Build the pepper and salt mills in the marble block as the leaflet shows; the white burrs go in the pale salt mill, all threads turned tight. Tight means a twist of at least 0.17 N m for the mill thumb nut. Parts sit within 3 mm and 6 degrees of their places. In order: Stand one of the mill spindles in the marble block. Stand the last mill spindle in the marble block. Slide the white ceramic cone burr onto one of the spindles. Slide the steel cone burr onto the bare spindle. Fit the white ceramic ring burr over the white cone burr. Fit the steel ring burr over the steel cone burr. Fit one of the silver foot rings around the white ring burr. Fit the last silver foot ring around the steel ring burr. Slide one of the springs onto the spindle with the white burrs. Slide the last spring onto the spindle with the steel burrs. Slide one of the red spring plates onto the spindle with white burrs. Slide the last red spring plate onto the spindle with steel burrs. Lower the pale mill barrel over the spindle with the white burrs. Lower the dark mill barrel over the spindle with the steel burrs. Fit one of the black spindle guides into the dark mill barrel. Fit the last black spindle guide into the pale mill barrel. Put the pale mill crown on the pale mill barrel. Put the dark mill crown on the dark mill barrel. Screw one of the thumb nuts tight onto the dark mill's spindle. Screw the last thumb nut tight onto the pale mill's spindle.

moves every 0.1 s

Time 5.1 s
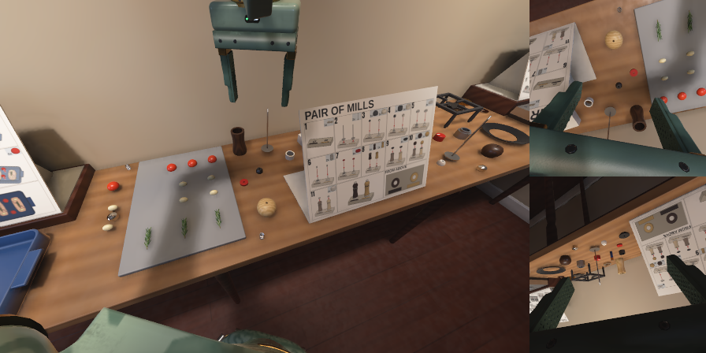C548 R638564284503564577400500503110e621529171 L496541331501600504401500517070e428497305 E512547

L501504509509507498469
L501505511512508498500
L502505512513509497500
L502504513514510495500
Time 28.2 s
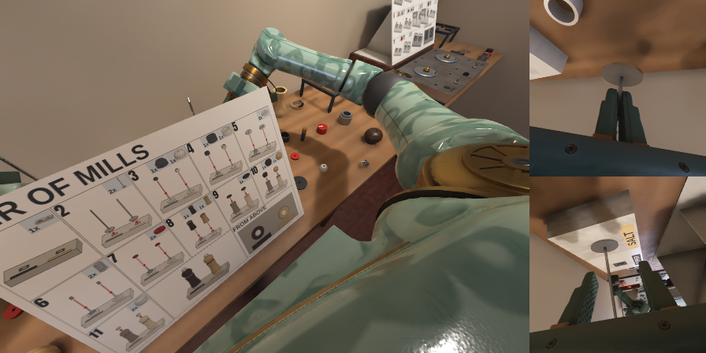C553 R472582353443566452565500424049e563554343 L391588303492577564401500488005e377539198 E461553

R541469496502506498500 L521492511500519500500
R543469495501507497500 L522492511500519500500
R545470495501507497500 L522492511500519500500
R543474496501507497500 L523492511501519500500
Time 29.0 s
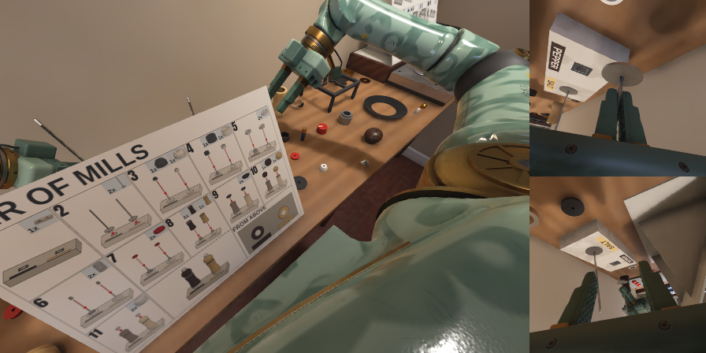C553 R504566351440573469546500411049e595540330 L410582313529577557410500545005e378538210 E461553

R526515495501508498500 L523494510500519500500
R531520491501508498500 L524495509500519500500
R538525488501509498500 L524495509501518500500
R541529486500510497500 L523497509501518500500
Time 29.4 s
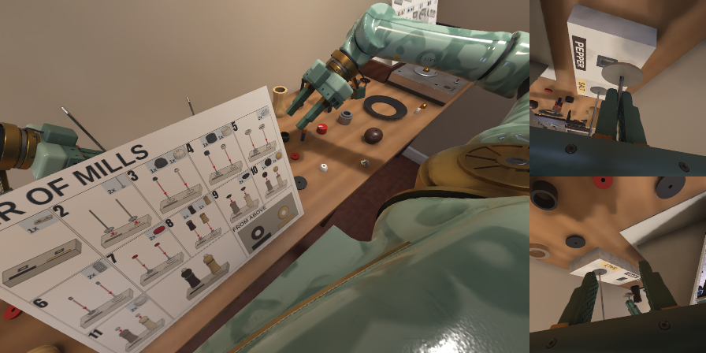C553 R519576347438576478534500406049e608535317 L420580318544576547427500568005e382540220 E461553

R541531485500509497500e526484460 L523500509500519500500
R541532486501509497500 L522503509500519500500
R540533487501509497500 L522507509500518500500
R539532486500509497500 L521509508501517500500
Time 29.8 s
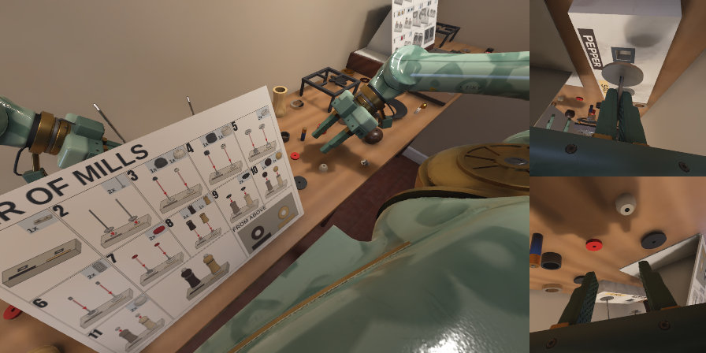C553 R536590341439578487521500402049e618528300 L430582322556576533449500586005e387544231 E461553

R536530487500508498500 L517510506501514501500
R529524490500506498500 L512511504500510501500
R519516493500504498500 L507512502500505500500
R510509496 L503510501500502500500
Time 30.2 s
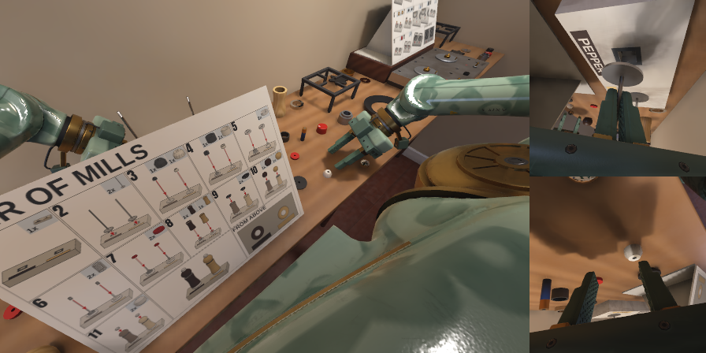C553 R547599338440580492513500401049e621525291 L434587324559577526460500592005e392547238 E461553

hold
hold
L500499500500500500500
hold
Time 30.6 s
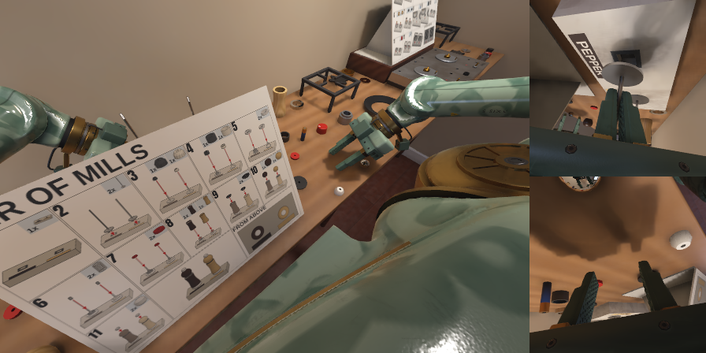C553 R548600337440580492512500401049e621525290 L434588324559577525461500592005e393548238 E461553

hold
hold
hold
R500500499
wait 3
R502499497500498500500 L500504501
R504498493500496500500 L499509502
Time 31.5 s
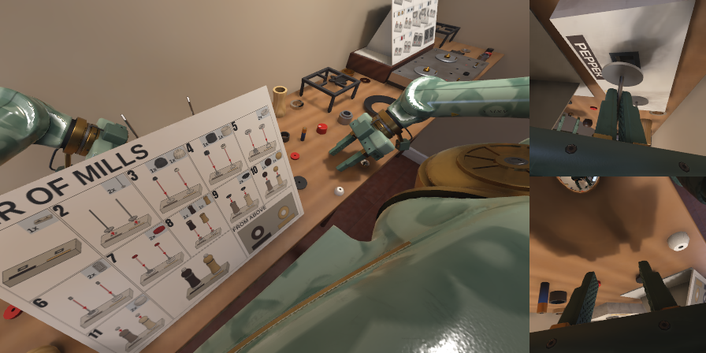C553 R548600336441580491515500401049e621525290 L434589324559577525461500592005e393548239 E461553

R507497488500491500500 L500510501
R509496482500487500500 L500507500
R511497478500484500500 L500504499
R510499476500483500500
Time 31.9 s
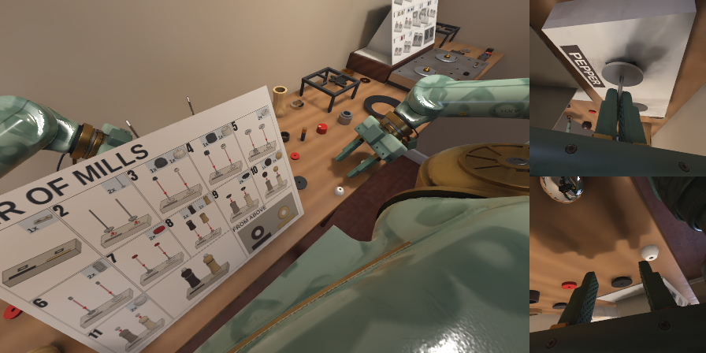C553 R552599329444580480534500406049e622524287 L434592324559577525461500592005e394550239 E461553

R508501476500484500500
R505503478500485500500
R503503483500489500500
R501502489500493500500e501504499 L500499500
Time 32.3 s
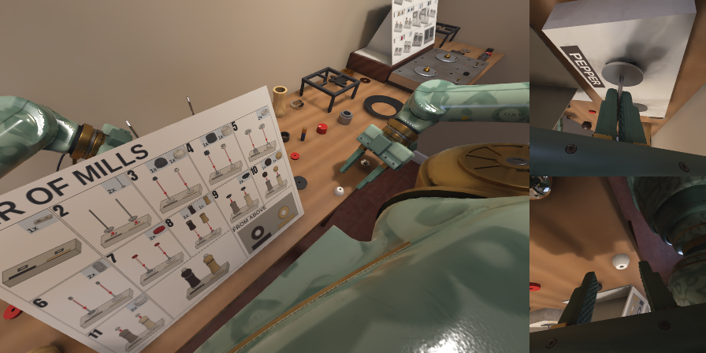C553 R554600320448580469551500414049e622524286 L434592324559577525461500592005e394550239 E461553

R501501495
hold
hold
hold
R497503498500500500489 L500502499
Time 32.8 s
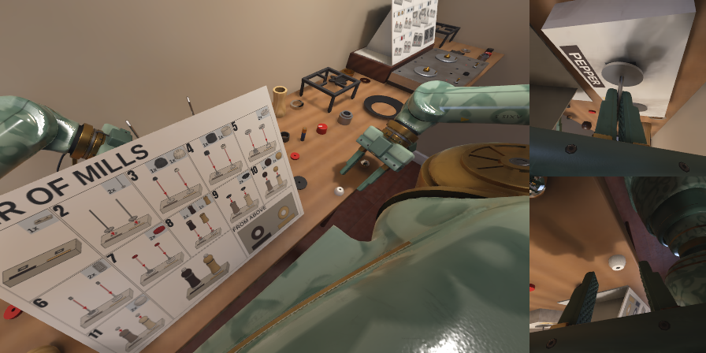C553 R554600320449580469553500415049e623525286 L434592324559577525461500592005e394550239 E461553

R493507496 L500504499
R489510494 L500503500
R487512492
R489511493
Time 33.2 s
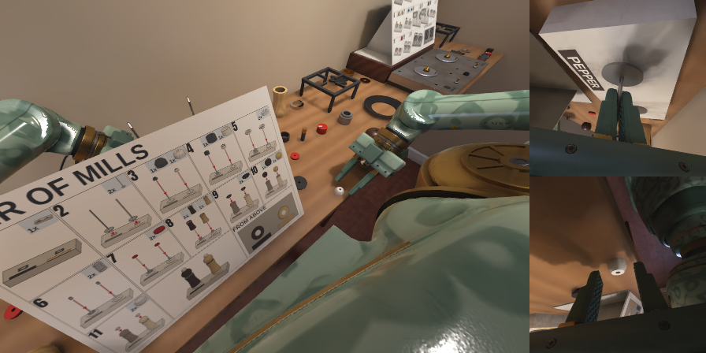C553 R550604317449580468553500415038e622526289 L434594325559577525461500592005e394551239 E461553

R492507495
R496504497
R499501499500500500500
hold
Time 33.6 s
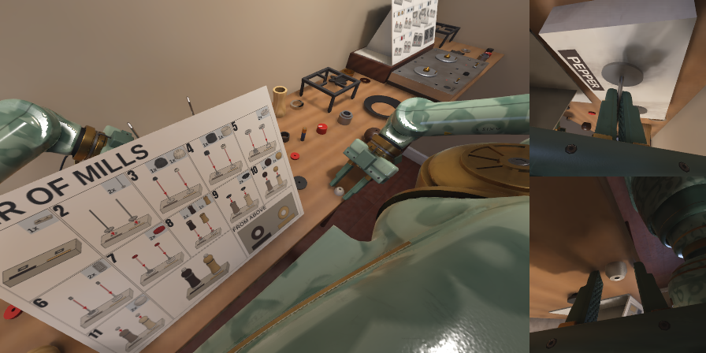C553 R548607316449580468553500415038e622527290 L434594325559577525461500592005e394551239 E461553

hold
R500499500500500500462
hold
hold
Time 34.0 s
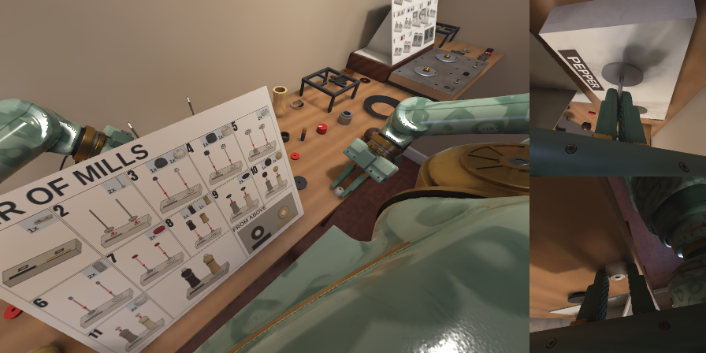C553 R548607316449580468553500415023e622527290 L434594325559577525461500592005e394551239 E461553

R500500499
hold
hold
L500499499500500500519
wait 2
